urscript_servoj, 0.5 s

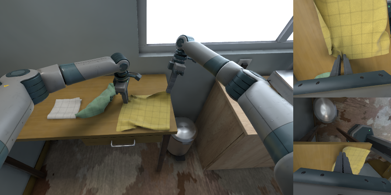R joints 69 20 -64 55 86 -101 -56, 688 -156 903, -33 26 -91, -94 0 34, 2. L joints 74 20 -90 79 76 -82 -39, 670 88 853, 1 0 -100, -99 15 0, 10. Torso joints 765. Base. Head -3 49. Camera 135 -4 1487, 65 -3 -76, -5 -100 0
servoj([1.1976, 0.3551, -1.1209, 0.9533, 1.5047, -1.7647, -0.9699]) # right
rq_move(251) # right
servoj([1.2989, 0.3570, -1.5702, 1.3799, 1.3274, -1.4272, -0.6856]) # left
rq_move(235) # left
set_torso([0.765])
set_base([0.000, 0.000, 0.0000])
set_head([-0.0504, 0.8508])

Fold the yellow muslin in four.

servoj([1.1980, 0.3548, -1.1209, 0.9523, 1.5051, -1.7654, -0.9700]) # right
rq_move(255) # right
servoj([1.2964, 0.3594, -1.5698, 1.3864, 1.3325, -1.4327, -0.6825]) # left
rq_move(245) # left
